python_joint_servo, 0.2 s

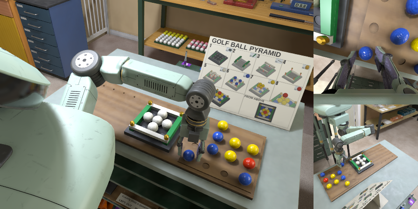R joints -13 111 80 116 67 90 -107, 501 -314 52, 0 0 -100, 5 -100 0, 51. Torso joints 592. Base. Camera -50 -296 703, 75 14 -64, 22 -98 4
arm.servo_j([-0.228, 1.931, 1.388, 2.018, 1.168, 1.576, -1.874])
arm.gripper.move(0.051)
torso.move(0.592)
base.move(0.000, 0.000, 0.000)

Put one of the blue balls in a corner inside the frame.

arm.gripper.move(0.011)
